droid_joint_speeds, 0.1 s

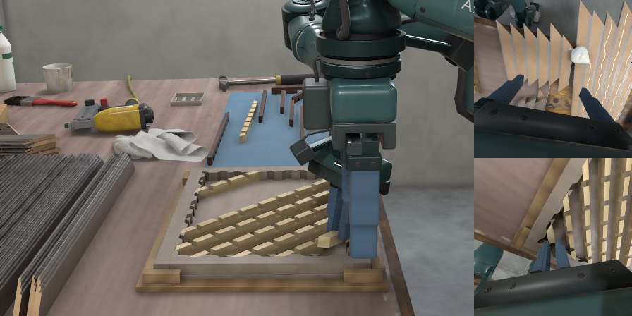R joints 89 13 -101 119 -102 90 62, 320 -18 69, 14 -12 -98, 70 -69 18, 11. L joints 1 96 22 114 106 -108 27, 328 420 266, 0 -1 -100, 1 100 -1, 110. Torso joints 361. Base. Camera 377 1043 516, 8 -95 -30, -100 -7 -4

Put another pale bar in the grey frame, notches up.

[-0.05, 0.00, -0.04, -0.03, -0.06, -0.03, 0.03, 1.00, 0.00, 0.00, 0.00, 0.00, 0.00, 0.00, 0.00, 0.00, -0.001, 0.000, 0.000, 0.00]
